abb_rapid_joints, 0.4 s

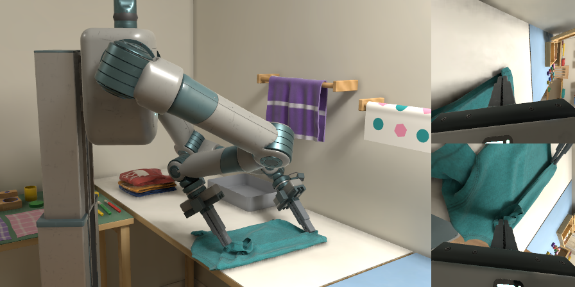R joints 64 -12 -130 116 44 -107 78, 332 26 48, 50 -24 -83, 75 -36 56, 2. L joints 23 36 -43 89 71 -44 48, 626 149 27, 37 -65 -66, 33 -58 75, 2. Torso joints 819. Base. Camera 193 -1339 631, 8 98 -20, 100 -8 1
T_ROB_R: MoveAbsJ [64.5,-11.6,-129.9,115.8,43.9,-107.0,77.6], vmax, fine, tool0;
T_ROB_R: g_MoveTo 2.3;
T_ROB_L: MoveAbsJ [23.3,36.2,-42.5,89.2,71.5,-44.0,48.4], vmax, fine, tool0;
T_ROB_L: g_MoveTo 2.4;
Set_torso [819.4];
Set_base [0.0,0.0,0.0];

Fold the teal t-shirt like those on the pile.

T_ROB_R: MoveAbsJ [62.7,-13.6,-132.3,113.2,42.2,-108.0,77.8], vmax, fine, tool0;
T_ROB_R: g_MoveTo 5.4;
T_ROB_L: MoveAbsJ [23.3,36.2,-42.5,89.0,71.6,-43.9,48.2], vmax, fine, tool0;
T_ROB_L: g_MoveTo 0.0;
Set_base [0.0,0.1,0.0];
